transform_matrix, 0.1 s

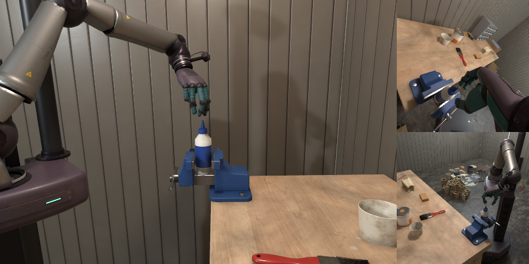R 136 536 263, 2 0 -100, 97 -23 1, 32, tips 15 23 124, 24 70 125, 6 69 125, -10 40 66, -21 39 59. Camera 798 -53 393, -73 65 -22, 67 74 -3
matrix: 0.228 0.973 0.015 0.136 0.974 -0.228 0.002 0.536 0.005 0.014 -1.000 0.263; gripper: 0.032; thumb: 0.015 0.023 0.124; index: 0.024 0.070 0.125; middle: 0.006 0.069 0.125; ring: -0.010 0.040 0.066; little: -0.021 0.039 0.059

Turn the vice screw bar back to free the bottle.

matrix: -0.076 0.993 0.085 0.085 0.997 0.073 0.037 0.539 0.031 0.088 -0.996 0.248; gripper: 0.025; thumb: 0.015 0.026 0.124; index: 0.024 0.066 0.125; middle: 0.006 0.064 0.125; little: -0.022 0.039 0.059
